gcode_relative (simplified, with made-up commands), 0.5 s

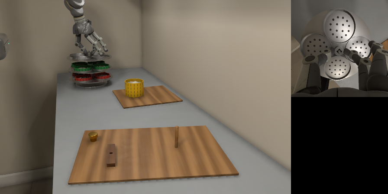R 550 364 201, 23 15 -96, 73 -68 6, 24, tips 0 -26 176, 30 95 176, 0 22 178, -30 96 176. Base. Camera 278 -1125 434, 37 87 -33, 92 -39 -1

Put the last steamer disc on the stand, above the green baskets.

G91 G1 X-0.3 Y0.1 Z-10.1 A0.0 B0.0 C0.0 S9.4
